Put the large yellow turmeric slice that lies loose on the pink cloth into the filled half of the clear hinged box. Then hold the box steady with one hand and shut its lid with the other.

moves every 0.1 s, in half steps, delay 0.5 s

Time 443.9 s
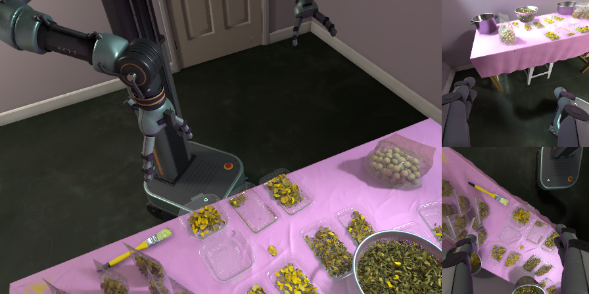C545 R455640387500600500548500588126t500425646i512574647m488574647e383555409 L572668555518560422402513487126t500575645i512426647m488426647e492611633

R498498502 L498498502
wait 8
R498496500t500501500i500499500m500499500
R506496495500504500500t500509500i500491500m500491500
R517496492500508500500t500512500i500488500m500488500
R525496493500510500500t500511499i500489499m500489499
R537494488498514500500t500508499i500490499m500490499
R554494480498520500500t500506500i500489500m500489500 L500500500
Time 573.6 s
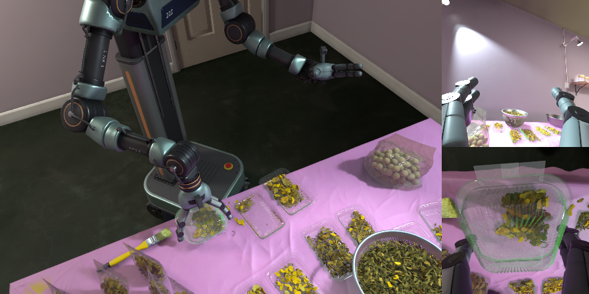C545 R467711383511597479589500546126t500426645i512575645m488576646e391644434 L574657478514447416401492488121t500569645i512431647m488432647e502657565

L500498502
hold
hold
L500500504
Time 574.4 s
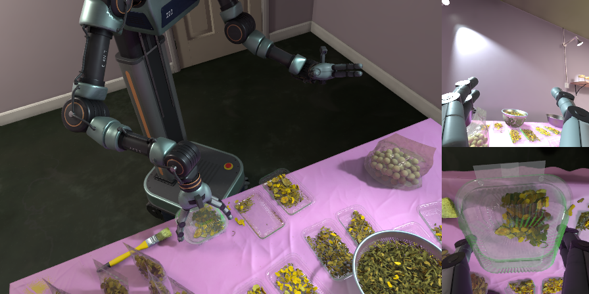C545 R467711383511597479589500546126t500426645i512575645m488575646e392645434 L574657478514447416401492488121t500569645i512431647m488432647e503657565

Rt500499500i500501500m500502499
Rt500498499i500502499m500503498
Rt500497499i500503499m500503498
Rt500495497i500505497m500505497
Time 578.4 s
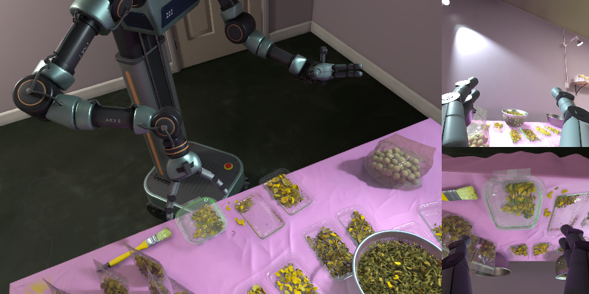C545 R466689387521589460589500546126t500418642i512580643m488580643e377619421 L574657478514447416401492488121t500569645i512431647m488432647e503657565

hold
hold
hold
hold
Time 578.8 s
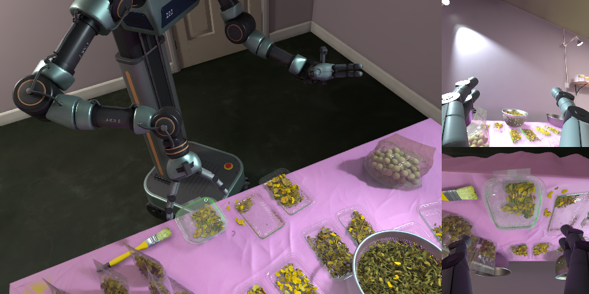C545 R466689387521589460589500546126t500418642i512580643m488580643e377619421 L574657478514447416401492488121t500569645i512431647m488432647e503657565

hold
hold
hold
hold
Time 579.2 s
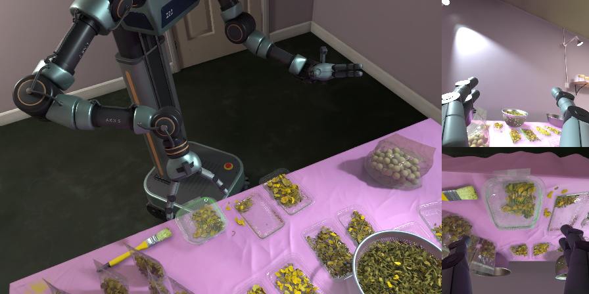C545 R466689387521589460589500546126t500418642i512580643m488580643e377619421 L574657478514447416401492488121t500569645i512431647m488432647e503657565

hold
hold
hold
hold
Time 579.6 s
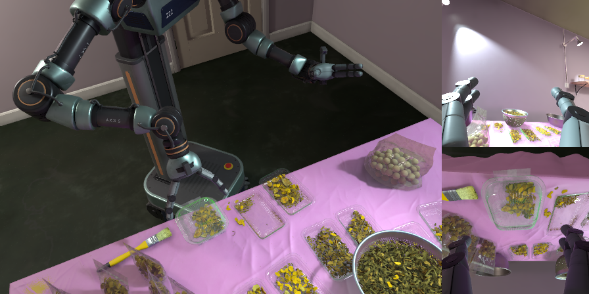C545 R466689387521589460589500546126t500418642i512580643m488580643e377619421 L574657478514447416401492488121t500569645i512431647m488432647e503657565

hold
hold
hold
hold
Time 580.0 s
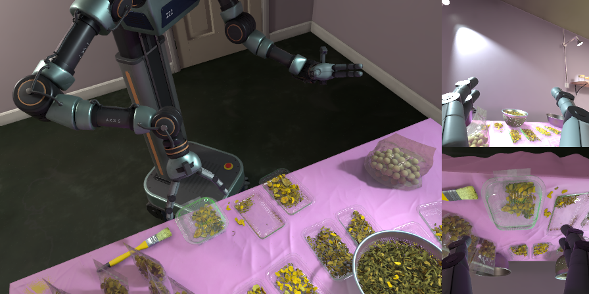C545 R466689387521589460589500546126t500418642i512580643m488580643e377619421 L574657478514447416401492488121t500569645i512431647m488432647e503657565

done
